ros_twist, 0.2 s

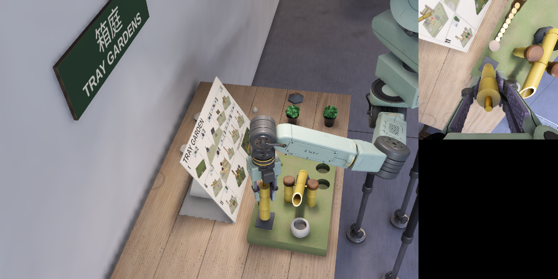R 754 161 1028, 0 0 -100, -100 9 0, 30. Base. Camera 1095 949 2091, -18 -70 -69, -94 33 -10

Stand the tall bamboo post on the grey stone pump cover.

twist: {linear: {x: 0.000, y: 0.000, z: -0.024}, angular: {x: 0.00, y: 0.00, z: 0.00}}
gripper: {position: 0.000}
cmd_vel: {linear: {x: 0.000, y: 0.000}, angular: {z: 0.00}}
